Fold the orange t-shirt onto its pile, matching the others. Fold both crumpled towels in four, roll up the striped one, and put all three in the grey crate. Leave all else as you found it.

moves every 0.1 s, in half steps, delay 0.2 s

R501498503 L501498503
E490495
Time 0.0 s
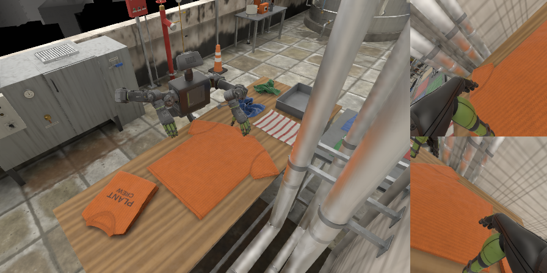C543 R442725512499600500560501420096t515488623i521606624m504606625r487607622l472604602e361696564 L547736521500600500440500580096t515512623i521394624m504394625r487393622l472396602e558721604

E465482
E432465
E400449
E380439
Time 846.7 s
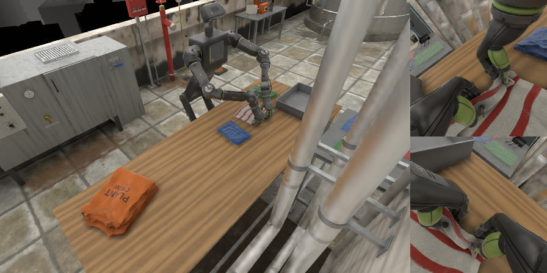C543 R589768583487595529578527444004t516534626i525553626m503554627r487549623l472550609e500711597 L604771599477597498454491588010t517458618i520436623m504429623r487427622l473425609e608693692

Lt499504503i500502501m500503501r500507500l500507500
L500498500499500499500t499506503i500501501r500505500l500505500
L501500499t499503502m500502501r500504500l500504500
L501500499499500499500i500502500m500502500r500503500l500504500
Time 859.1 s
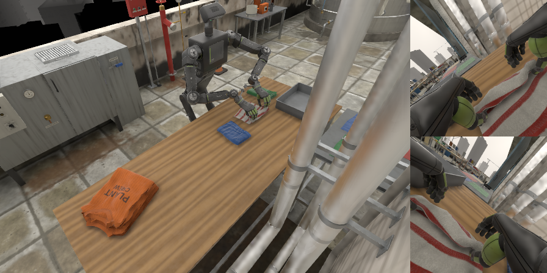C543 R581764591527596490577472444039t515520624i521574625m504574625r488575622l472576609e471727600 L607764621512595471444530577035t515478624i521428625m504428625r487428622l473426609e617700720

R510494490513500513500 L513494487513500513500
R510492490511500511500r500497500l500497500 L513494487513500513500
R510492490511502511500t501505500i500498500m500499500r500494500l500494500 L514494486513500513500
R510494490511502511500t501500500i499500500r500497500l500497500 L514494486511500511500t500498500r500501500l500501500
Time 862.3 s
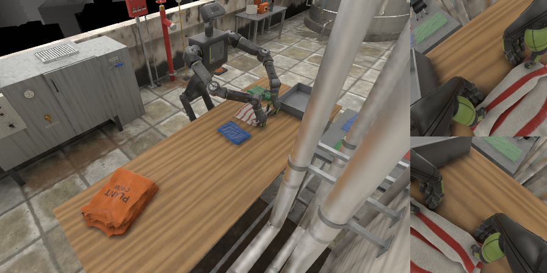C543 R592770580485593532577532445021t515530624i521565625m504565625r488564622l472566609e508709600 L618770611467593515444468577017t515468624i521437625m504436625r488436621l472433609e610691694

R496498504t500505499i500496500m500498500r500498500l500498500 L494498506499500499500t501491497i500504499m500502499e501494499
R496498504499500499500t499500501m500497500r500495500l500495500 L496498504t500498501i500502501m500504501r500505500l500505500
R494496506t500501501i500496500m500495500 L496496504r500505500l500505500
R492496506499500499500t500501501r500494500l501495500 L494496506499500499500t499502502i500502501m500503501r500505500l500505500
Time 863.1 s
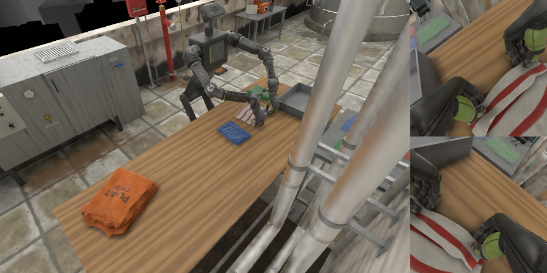C543 R591770581486594531577529444005t515536624i521557625m504556625r487552622l472555609e504711599 L616770612469594513444471577004t515463625i521443626m504445626r488448622l472446609e611689696

Rt500505500i500495500m500494500l500495500 Lt500492499i500507499m500506499r500504500
Rt500506500i500495500m500494499 Lt500493499i500508498m500507499
Rt500508499i500494499m500493499 Lt501486495i499508497m501505497l500501500
Rt500508498i500495499m500496498 Lt502473489i498514494m501509495
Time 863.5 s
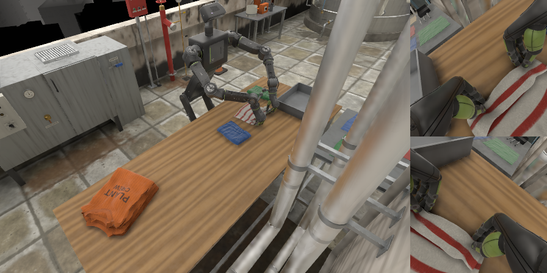C543 R591770581486594531577529444001t515537626i521553626m504552627r487547622l472549609e504711599 L616770612469594513444471577001t515463626i522446626m503448627r487453622l473450609e611689696

Rt501521492i499489496m501492496 Lt504462482i497520491m501511493
Rt503532486i498483493m501490494 Lt504462482m501512494
R497496503496500496500t504537482i498481491m501488494e496500493 L497494503496500496500
R497490503492500492500e483502489 L497490506493500490500
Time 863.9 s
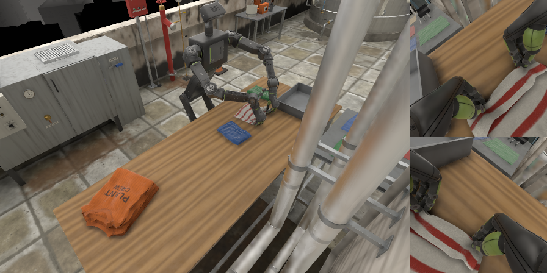C543 R591770581486594531577529444000t515538626i521551626m504551626r487546622l472548609e504711599 L616770612469594513444471577000t515462626i523447626m503448626r487453622l473451609e611689696

R493484504487500487500 L496484507489500486500
R493482507483500483500 L493480507483500483500
R492482508482500482500t505535483i500480491 L492480508482500482500
R490482510482500482500 L490480510482500482500
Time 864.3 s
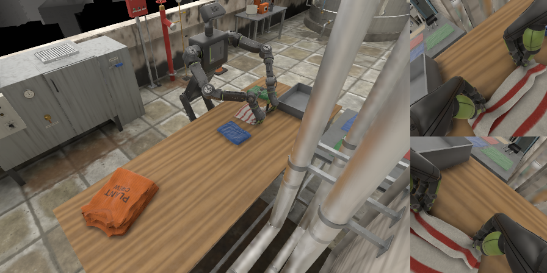C543 R590768582493597523579519442000t514540625i519552626m502549626r487546622l472548609e499712597 L616768612477597507442481579000t516462626i523447626m504448627r487453622l473451609e613687699

R489482511482500482500 L489484511482500482500
R490484513482500482500 L489486511480500483500
R489488511483500483500t504535483 L487486513482500484500e507512524
R487490513483500483500 L487488513483500483500e504516521
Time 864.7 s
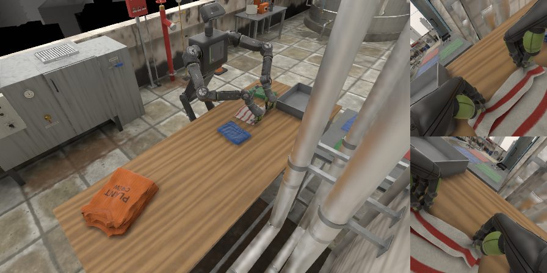C543 R589764583509599507580497440000t515540625i520553626m502549626r487546622l472548609e488717595 L614764614492599491440503580000t515462626i523447626m504448627r487453622l473451609e617687708

R484490516483498483500 L486488514482500482500e504518527
R483490517483498483500 L483490517482500482500e501526527
R483490520483500483500 L483490517483500483500
R483492520484500484500 L483492517483500483500
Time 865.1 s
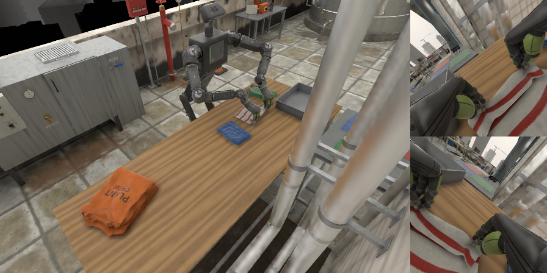C543 R586762586522597495579479442000t515541625i520553626m502549626r487546622l472548609e479721596 L612762616505597478442521579000t515461626i523447626m504448627r488453622l473451609e618691714

R484494516487500487500 L484494516486500486500
R486496511490500490500 L487496513490500490500
R493498507494500494500 L493498507494500494500t504467484
L497498503
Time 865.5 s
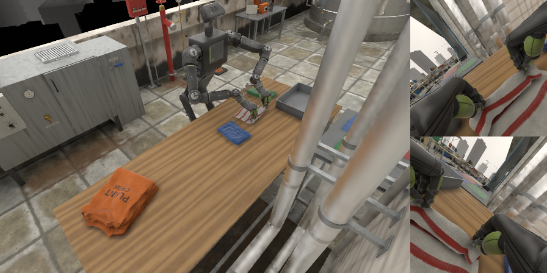C543 R583760589532594485576465445000t515541625i520553626m502549626r487546622l472548609e473725599 L609761619515594468445535576000t515457625i522451625m504447627r488453622l473451609e618696718

hold
R499498501
hold
hold
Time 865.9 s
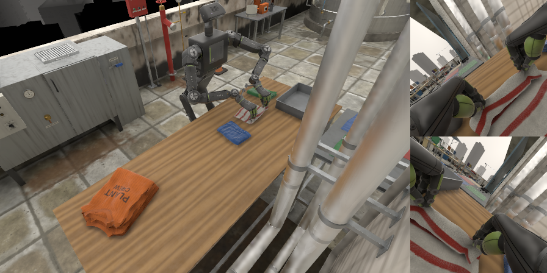C543 R583760589532593484576465445000t515541625i520553626m502549626r487546622l472548609e473726599 L609761619516593467445536575000t515457625i523451625m504447627r488453622l473451609e618696718

R496498504497500497500 L496498504497500497500
R492500508494500494500 L493500507494500494500
R487502513492500492500 L489502511493500493500
R486502514490500490500 L486502514490500490500
R484504516489500489500 L486502514489500489500
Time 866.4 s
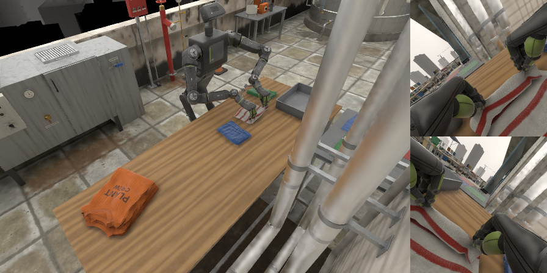C543 R583761589534592483575462446000t515541625i520553626m502549626r487546622l472548609e471727600 L608761620518592466446538575000t515457625i523451625m504447627r488453622l473451609e618698719

R484504516489500489500 L486504514489500489500e493520507
R484506516489500489500 L486506514489500489500e494518506
R484506516489498489500 L487504513489500489500
R484506516489500489500e480512517 L487506513489500489500
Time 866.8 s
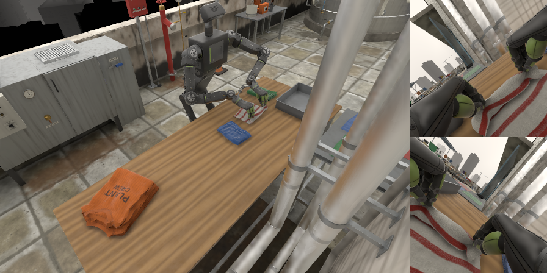C543 R580761592542588475571452449000t515541625i520553626m502549626r487546622l472548609e466731604 L606762622525588459449548572000t515456625i523451625m504446627r488453622l473451609e616702722

R486506514490500490500e483512517 L487506513490500490500
R486510514490500490500e483516523 L487508513490500493500
R487510516490500490500e484516524 L487508513489500492500
R489510514492500492500e484514524 L487508513490500490500
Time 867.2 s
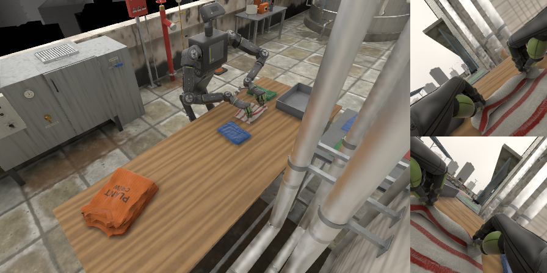C543 R577763595548582469567442454000t515542625i520554627m502550627r487546622l472548609e461734608 L603763625532582452454558567000t515456625i523451625m504446628r488453622l473451609e615707723

R487510513492500492500 L487508513492500492500
R486510514 L489508511494500494500
R487508513497500497500 L489510511
R490506510 L492506508499500499500
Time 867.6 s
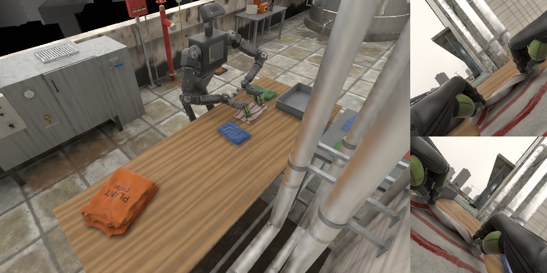C543 R574765598554575463563434458000t515543625i520554627m502550627r487546622l472548609e457738614 L601765627537575446458566563000t515456625i523451625m504446628r488453622l473451609e612712725

R493506507 L493504507
L496502504
hold
R499498501
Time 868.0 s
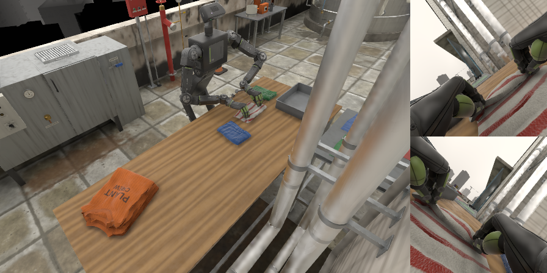C543 R573767599555575462562433459000t515543625i520554627m502550627r487546622l472548609e456739616 L599767629538574445459567562000t515456625i523451625m504446628r488453622l473451609e611713725

hold
Lt504469484
R496498504t503523489i499484493m502494495r500504500l500504500 L496496504t503477489i497510495m500509494r500497500l499497500
R493496507t501505496i500497497m501504497r500509500l499509500 L494496506501500501500t501496496i499499498m500499497r500493500l499491501
R494494506508500508500t500490500i501507499m502509499r500512500l500514500 L494496506508500508500t500511500i499490501m500493498r499483502l499484501
R494494503517500517500t500494501i501499499m501503500r500505500l500505500 L496496504516500516500t500514500i500490500m501492498r500487501l500489500
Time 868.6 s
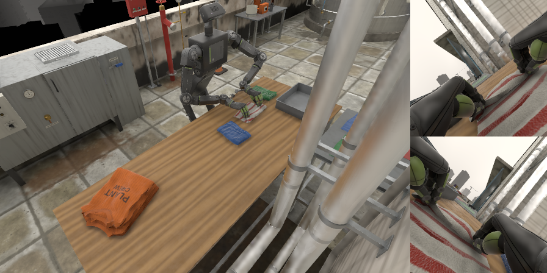C543 R572767600555575462562433459000t515544624i519555627m502551626r488549622l472551609e455739616 L599767629538575445459567562000t515456624i522449626m503445627r488452622l472449609e611713726

R496492501521500521500t500486501i501507499m501509500r500508500l501507500 L497494503520500520500t500514501i500490501r500493499l501494499
R497492503521500521500t500493501i500504500m501505500r500505500 L496492504521500521500t500506500i500496499m500497500l501498499e517468494
R499484504517500517500t500491500i500509500m500509500r500508500l500508500 L497486503517500517500t500504501i500495500m500496501r500496499l500495500
R499480501511500511500t500497500i500504500m500504500l500505500 L497480503513500510500t500504500i499495500m500495500r500494500l500494500
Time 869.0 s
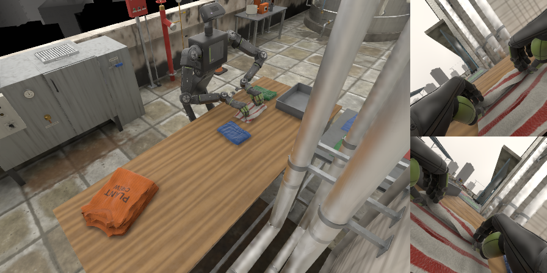C543 R571766601545585472569447451012t515533625i521560625m504560625r487560622l472562609e458735610 L598767630528584455451553569017t515469624i522438626m504437625r487438622l472436609e614708726

R499476499510500510500t500493500i500507500m500507500r500508500l500508500 L499476501510500507500t500505500i500494500m500494500r500493500l500494500
R501474499510500510500t500497500i500503500m500503500r500504500l500504500 L500474500510500510500m500497500r500496500
R504474496513500513500t500495500i500504500m500505500r500505500l500504500 L504476496513500513500t500503500i500497500m500497500r500497500l500497500
R508476492516500516500i500503500l500503500 L508476492514500514500t500503500i500498500m500498500r500498500
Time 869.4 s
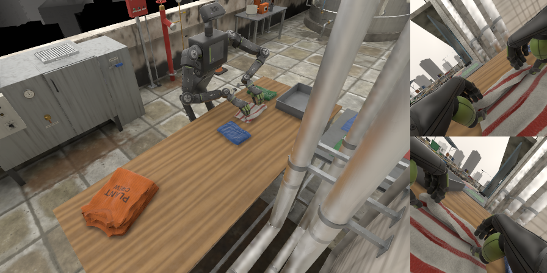C543 R571763601537591481574459447027t515526625i521568625m504567625r487568622l472570609e460731605 L597763631521591463447542574027t515474624i521432625m504432625r487431621l472430609e617703725

R513478487516500516500t500497500m500503500r500503500 L511478489516500516500t500502500l500498500
R514482486516500516500t500498500i500502500m500502500l500502500e537472472 L514482486517500517500t500502500i500498500m500498500r500499500l500498500
R514486486516500516500 L514486486517500517500m500499500r500499500
R513490484516500516500t500499500i500501500r500501500 L514492486517500517500m500499500r500499500e507462479
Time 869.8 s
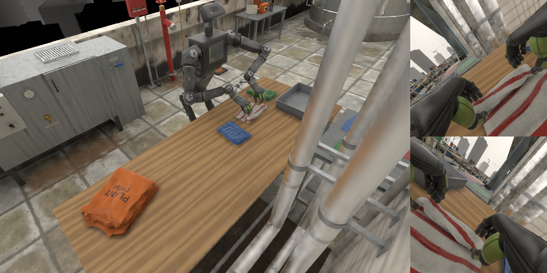C543 R573759599526596491578474443034t515523625i521571625m504571625r487572622l472574609e467726599 L599759629510596473443527577032t515477624i521430625m504429625r487429621l472427609e619695723

R513494484516500516500 L514496486517500517500
R514496486516502516500t500499500m500501500l500501500 L514498486516500516500t500501500i500499500m500499500r500499500l500499500
R514498486517502517500 L514498486516500516500
R516498484516500516500i500501500 L516498484516500516500t500501500m500499500r500499500l500499500
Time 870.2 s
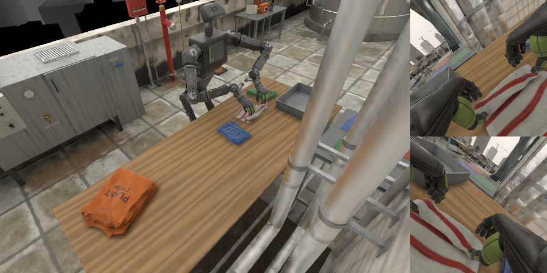C543 R576758596514599503580490441036t515522625i521572625m504572625r487573622l472575609e475722596 L602758626497599486440510580035t515478624i521428625m504428625r487428621l472426609e620688718

R516498484516500516500 L518500484516500516500
R517500483516500516500t501499500r500501500 L516502484518502516500t500501500i500499500m500499500r500499500l500499500
R517502483516500516500 L517504483518500516500
R516504484514500514500t500499500 L517504483516500516500
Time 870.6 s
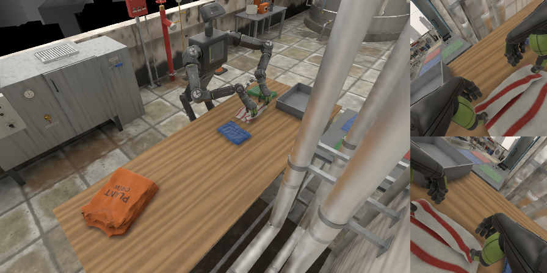C543 R579758593501599515580508441037t515521625i521573625m504573625r487573622l472575609e484718595 L606758622485599498441493580036t514479624i521427625m504427625r487427621l472425609e619684712

R508502489510500510500 L510502490509500511500
R503498497 L501498499
L497498503
hold
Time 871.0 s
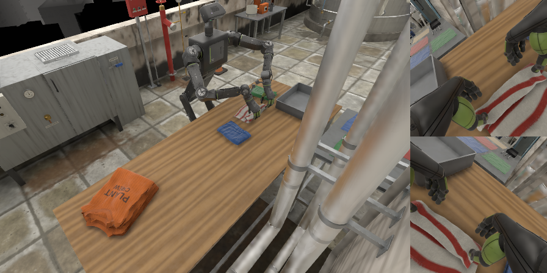C543 R582759590492597525579521443038t515520625i521573625m504573625r487574622l472575609e489716595 L609759620475597507442479579038t514479624i521427625m504427625r487426622l472424609e618684708

Rt500501500r500499500 Lt501499500
R500504500501500501500 L500504500501500501500t501500500i500501500m500501500
R503512497504500504500t500502500i500499500l500499500 L503512497504500504500i499500500m501500500r500501500l500501500
R503514497506500506500t500501500m500499500 L501514496506500506500t500496500i500502500m500501500
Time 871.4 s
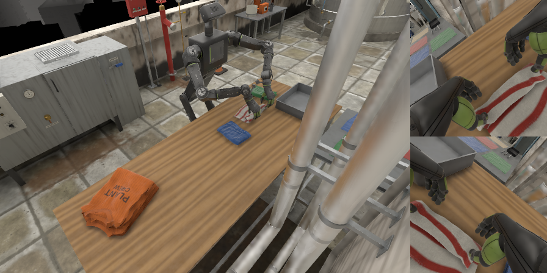C543 R582759590492597524579521442038t515520625i521573625m504573625r487574622l472575609e490716595 L608759620475597507442480579037t515479624i521427625m504427625r487426622l472424609e618684708

R501512496506500506500t500501500m501500500r500499500 L503514497506500506500t500499500m500502500r500502500l500502500e493502482
R501512499504500504500t500505499i500498500m500499500 L501514499506500506500t500495500i500503500
R501512499504502504500t500501500i500499500m499500500r500498500l500499500 L501512499506500506500t499500500i500501500l500502500
R501514499506500506500t500504500i500498500m500499500 L500512500506500506500t500497500i500502500r500501500l500501500
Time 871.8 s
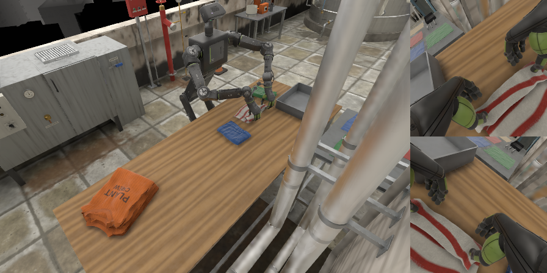C543 R582762590488595529578527444036t515522625i521572625m504573625r487573622l472574609e493716596 L609763619471595511443474578034t515477624i521428625m504428625r487428621l472426609e617685705

R501514499506500506500t500499500m500497500r500498500l501498500 L500514500504500504500t500501500i500499500r500501500l500501500
R500514500506500506500t500504500i500497500m500499500 L500516500504500504500t500496500i500502500m500501500r500501500l500501500
R499514499506500506500t500501500m500497500r500498500l500497500 L500514500506500506500t500499500m500503500r500502500l500502500
R499514499506500506500t500504500m500499500l500498500 L500514500508500506500t500496500i500503500m500501500l500502500
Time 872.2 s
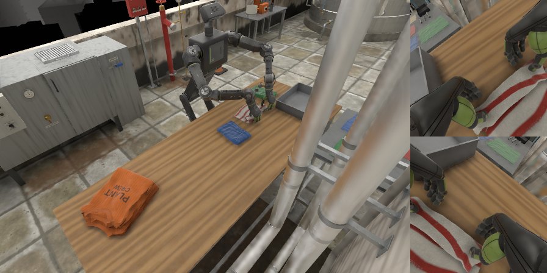C543 R583765589485593532577532445031t515525624i521570625m504571625r487571622l472573609e495715597 L609766619468594515444469577030t515475624i521430625m504429625r487429621l472427609e616687703

R499512501506500506500t500501500i500497500m500497500r500497500l500497500 L500514500508500506500t500499500i500503500m500503500r500503500l500503500
R499508501t500506499i500496500m500499500r500494500l500494500 L499510501503500503500t500494499i500503500m500502500r500506500l500506500
R497504503499500499500t500502500m500497500r500496500l500497500 L496502504499500499500t500498500i500503500m500503500r500503500l500504500
R496502504t500503500m500499500r500495500l500495500 L494500506497500497500t500496499m500501499r500505500l500505500
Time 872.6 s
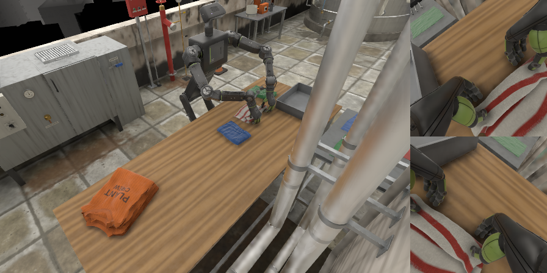C543 R583769589480591537575538446025t515528624i521567625m504568625r487568622l472570609e498715599 L610770619463591520446462575024t515472624i521433625m504432625r487432621l472430609e613690700

R494500506t501511497i500494498m500496499 L496500504t501488497i500507498m500503499r500504500
R494500506t500502500i500497500m500495500r500498500l500498500 L496500504t500499500i500503500m500504500r500503500
Rt499501501i500497501r500495500l500495500 L496498504t500500502i500503501r500505500l500505500
R494498503i500498501m500496501r500494500l500494500 L496498504t500501502i500503501m500503501r500505500l500506500
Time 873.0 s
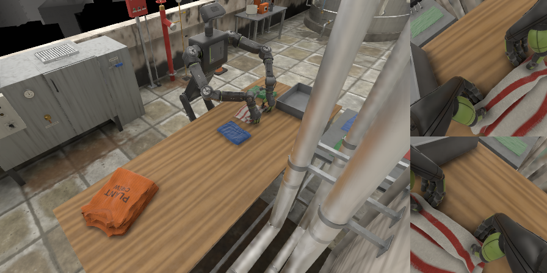C543 R582770590481591536576537446013t516535623i521561624m504565625r487562622l472564609e497716599 L609770619464591519446463575013t515464623i521438625m504435624r487438622l472436609e614690701

R493498504501500501500t500502501i500495500m500495500r500494500l500494500 L496498504501500501500t500497501i500505500m500504501r500505500l500506500
R494498506t500504500i500494500m500495500r500494499l500494500 L494496506t500494499i500507499m500505500r500505500l500506500
R494496506501500501500t500505500i500494500m500494500r500494499l500494500 L494496506t500493500i500507500m500506500r500505500l500506500
Rt500506500i500493500m500494500r500494500l501494500 Li500506500m500506500r500505500l500506500
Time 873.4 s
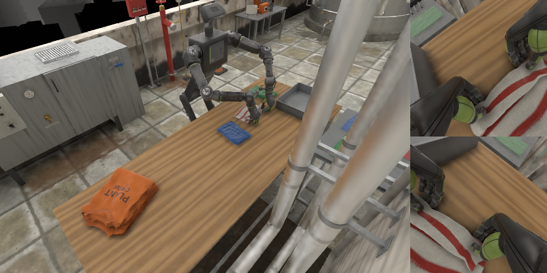C543 R582770590481591536575538446009t515535625i521558626m504559625r487556622l472557610e497716598 L608770620464591519446462575010t515466625i521441626m504439626r487443622l472442610e614690701

Rt500507499i500492498m500494499r500495500l501494500 Lt500493499i500507499m500506499r500506500l500506500
Rt499505499i500491498m500493499r500496500 Lt500490499i500509498m500507499r500506500
Rt499504499i500495499m500493499 Lt500495499m500507499
Ri499497499m500493499 L497498503i499503499m500507499
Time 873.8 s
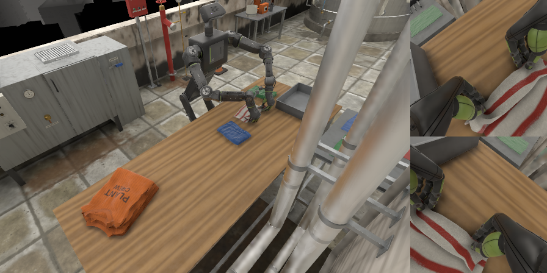C543 R581770591480591537575538446004t516535626i521554626m504555626r487549622l472550610e496716598 L608770620464591519446462575003t515463626i522446627m504445626r487450622l472450610e614690701

Rt500516496i499492498m501496498 Lt500488496i499506498m500504498
Rt502529490i499487495m501493496 Lt502474491i498512495m500505496
Rt503539483i498481492m501490494 L499498501t503464485i498517493m501508495
Rt503539482i497479491 Lt504461482i497520491m501510494
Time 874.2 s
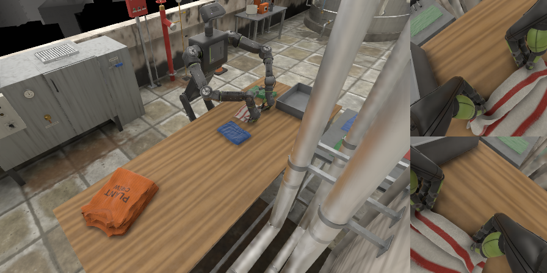C543 R581770591480591537575538446003t516533626i521552626m503552627r487547622l473548610e496716598 L608770620464591520446462575001t515465626i521449626m504448627r487453622l472451610e614690702

hold
hold
Rm502489494
hold
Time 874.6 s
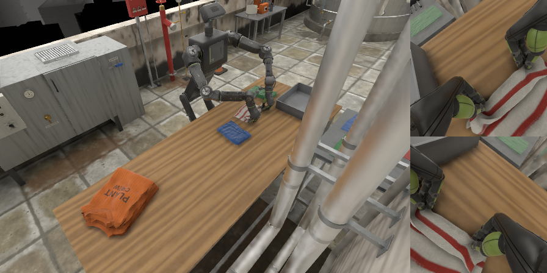C543 R581769591480591537575538446000t516537626i521553626m503552626r487547622l473548610e497716598 L608770620464591519446462575000t515458625i522453624m503446626r487453622l472451610e614690701

hold
R499496501496500496500 L499496501497500497500i497515493
R497492503492500492500 L497490503492500492500
R494488506484500487500 L497486506486500486500
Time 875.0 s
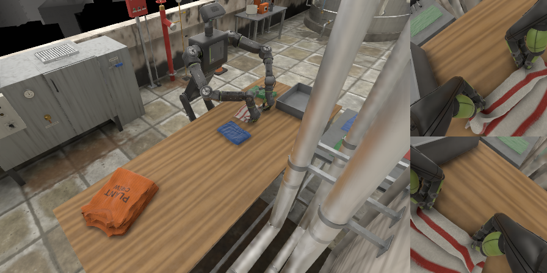C543 R581769591481591536576537446000t516537626i521553626m503551626r487547622l473548610e496716598 L608770620464591519446463575000t514457625i522453625m503446626r487453622l472451610e614690702

R492484506480500483500 L494484508482500482500t505467484
R493482507480500480500 L492482508480500480500e513486524
R493484507480500480500e462508493 L490482510480500480500
R492486508480500480500 L492482508480500480500
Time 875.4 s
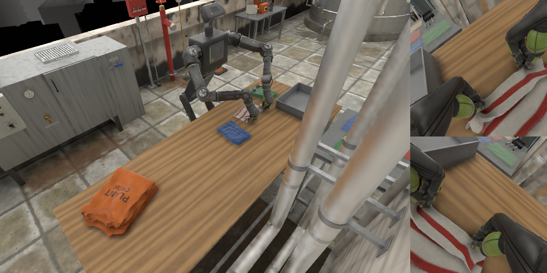C543 R581767591493597524579520442000t516537626i521553626m503551626r487547622l473548610e488719597 L607767621476597507442480579000t514457625i521452625m502446626r487453622l472451610e617687707

R490484510480500480500 L490486510482500482500
R489486511482500482500 L490486510482500482500
R489486511482500482500 L489486511480500480500
R487486513482500482500 L486486514480500480500
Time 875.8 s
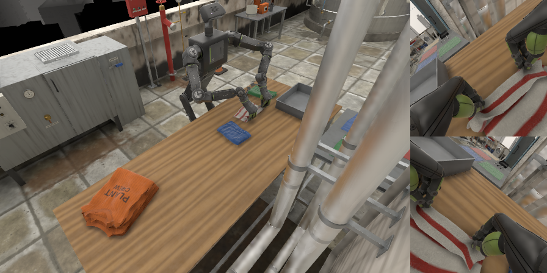C543 R579764593507599509580500441000t516538626i521554627m503551626r487547622l473548610e479722597 L606764622491599493441500580000t514457625i521452625m502445627r487453622l472451610e619688713

R484488516482498482500 L484486516482500482500
R482490518482498482500 L483486517482500482500
R480490520482500482500 L480488520482500482500e497522520
R480492520482500482500 L480492520482500482500e496522518
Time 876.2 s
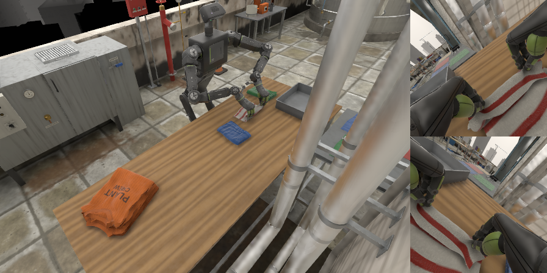C543 R577761595521598495579480442000t516538626i521554627m503551626r487547622l473548610e471725599 L604761625505598479442520579000t513456625i521452625m502445627r487453622l472451610e619693719

R480496520482500482500 L482496518482500482500e494526517
R480500520484500484500 L482498518483500483500
R484502518487500487500 L483500517486500486500
R490500510492500492500 L490500510492500492500
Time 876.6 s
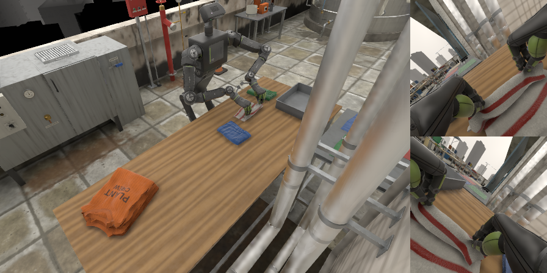C543 R574760598533593484576464445000t516538626i521554627m503551626r487547622l473548610e465729602 L601760628516593467445536576000t513456625i521452625m502445627r487453622l472451610e618697723

R496498504 L496500504
hold
hold
hold
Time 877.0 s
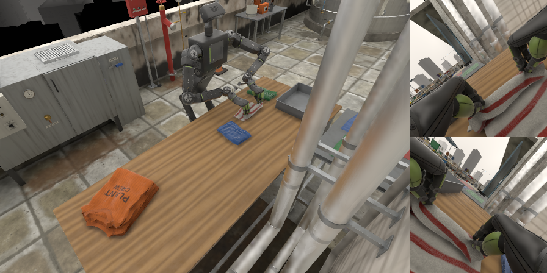C543 R572760600537590479574458447000t516538626i521554627m503551626r487547622l473548610e461731605 L599760629521590463447543573000t513456625i521452625m502445627r487453622l472451610e617701725

hold
R492502508494500494500 L492500508494500494500
R484506516489498489500 L484504516489500489500
R480508520486500486500 L480508520486500486500
R482508518486500486500 L482508518486500486500
